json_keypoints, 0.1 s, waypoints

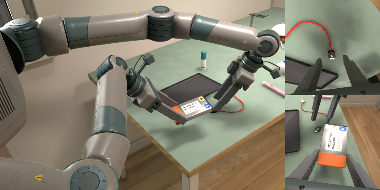R 521 315 100, 58 39 -72, 56 -83 0, 74. L 630 472 47, -49 -5 -87, 11 -99 0, 57. Camera 685 -316 606, -34 76 -55, 93 34 -10
{"right": {"points": [451.8, 268.2, 186.8, 494.7, 353.7, 100.4, 547.2, 275.5, 100.4]}, "left": {"points": [688.6, 478.1, 151.5, 634.3, 433.6, 46.9, 625.8, 510.0, 47.1]}}

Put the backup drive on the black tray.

{"right": {"points": [452.1, 268.6, 188.8, 497.9, 349.4, 101.9, 544.7, 279.4, 102.2]}, "left": {"points": [658.1, 441.0, 251.2, 632.5, 392.1, 135.2, 610.8, 481.2, 138.7]}}
